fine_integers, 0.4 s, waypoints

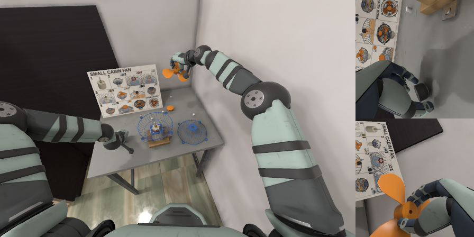R 745 25 325, 47 16 -86, 52 74 42, 28, tips 13 17 104, 20 56 105, 5 58 106, -9 36 47. L 486 327 18, 4 38 -92, -100 9 0, 25, tips 13 -13 105, 13 -65 105, 6 -36 62, -8 -34 55. Base. Camera 134 3 621, 66 1 -75, 2 -100 0
74497,2469,32452,8926,25417,4502,2781,1265,1703,10438,1964,5640,10522,463,5848,10574,-908,3649,4669,48569,32682,1795,-19061,20888,3727,2513,1280,-1317,10454,1299,-6549,10519,560,-3632,6178,-828,-3406,5525,0,0,0

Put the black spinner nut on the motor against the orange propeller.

74496,2460,32453,8930,25415,4523,1270,1337,3004,10156,1870,4996,10355,463,5248,10274,-911,3656,4671,48569,32693,1804,-19062,20887,3728,1500,1288,-2043,10458,1300,-5793,10521,561,-3657,6106,-826,-3406,5536,-5,-4,-3
